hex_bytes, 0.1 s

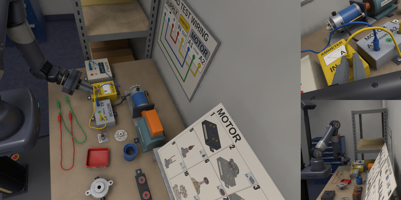R -188 686 535, 90 43 -8, -9 1 -100, 11. Base. Camera 765, 9 80 59, 99 -12 0

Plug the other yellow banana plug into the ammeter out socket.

7EF802805800800800FFF800800800
